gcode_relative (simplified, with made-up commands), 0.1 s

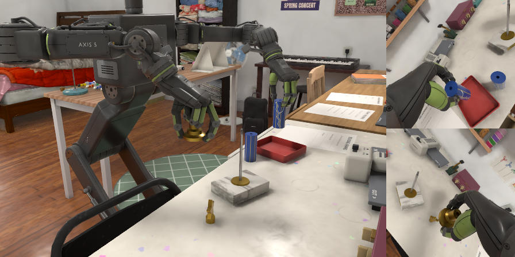R 530 -337 961, 0 1 -100, 93 37 0, 43, tips 15 16 124, 23 74 125, 6 73 126, -10 43 56, -22 42 50. L 536 136 935, -1 -1 -100, -91 40 1, 32, tips 15 -22 124, 24 -69 126, 6 -70 125, -10 -43 56, -22 -42 51. Base. Camera 944 -902 1211, -56 76 -32, 81 59 -2

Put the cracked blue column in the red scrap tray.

T1 G91 G1 X0.0 Y0.0 Z0.0 A0.0 B0.0 C0.0 S28.2
T2 G91 G1 X-0.2 Y1.0 Z-13.4 A0.0 B0.0 C0.3 S17.3
